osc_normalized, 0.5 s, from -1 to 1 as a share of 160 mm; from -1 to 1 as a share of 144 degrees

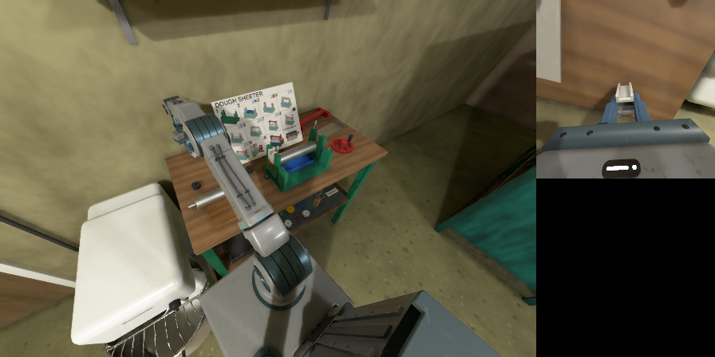R 753 -28 52, 1 0 -100, -21 98 0, 25. Base. Head -38 50. Camera -15 102 635, 51 -40 -76, -62 -78 0

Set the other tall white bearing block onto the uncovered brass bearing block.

[-0.608, -0.242, 0.403, 0.002, 0.000, -0.015, 1.00, 0.000, 0.000, 0.000, 0.000, 0.000]
